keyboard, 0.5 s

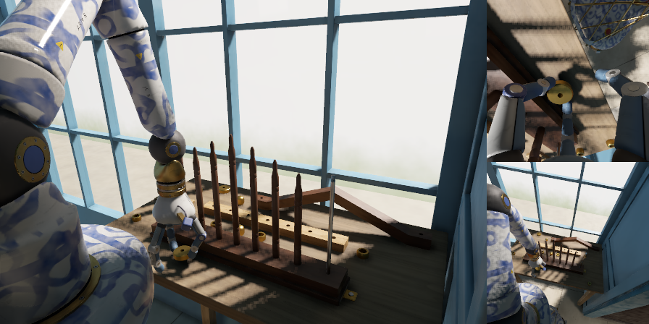R -168 442 635, -2 100 -3, -100 -2 3, 63, tips 0 -31 147, 48 28 147, -28 15 148. Base. Camera 473, -1 34 94, 100 4 0

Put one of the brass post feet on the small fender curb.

> a1 r121 w3 e17 x15
